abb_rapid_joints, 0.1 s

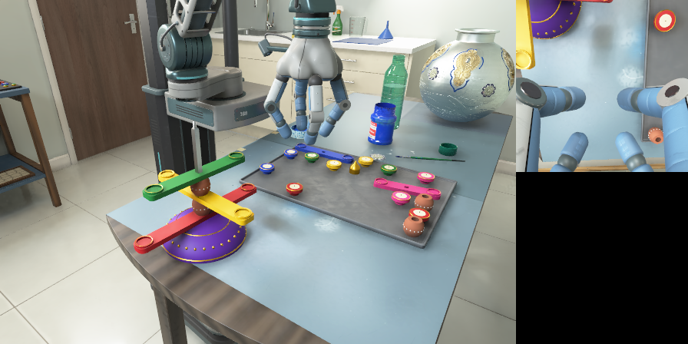R joints 74 -64 33 71 -1 75 -57, 560 -238 240, 0 1 -100, 67 75 0, 50, tips 0 -35 157, 34 0 157, 0 34 157, -34 0 157. Torso joints 580. Base. Camera 913 -748 458, -61 66 -45, 73 68 -1
MoveAbsJ [73.7,-63.5,33.5,71.5,-1.1,75.2,-57.3], vmax, fine, tool0;
g_MoveTo 50.0;
Set_thumb [0.0,-35.2,157.0];
Set_index [33.9,0.0,156.8];
Set_middle [0.0,33.7,156.8];
Set_ring [-34.2,0.0,156.7];
Set_torso [579.7];
Set_base [0.0,0.0,0.0];

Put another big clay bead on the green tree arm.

MoveAbsJ [66.6,-61.1,39.1,67.5,-0.5,73.0,-54.2], vmax, fine, tool0;
g_MoveTo 47.4;
Set_thumb [0.0,-33.3,156.0];
Set_index [29.9,0.0,155.8];
Set_middle [0.0,29.7,155.8];
Set_ring [-31.2,0.0,155.7];
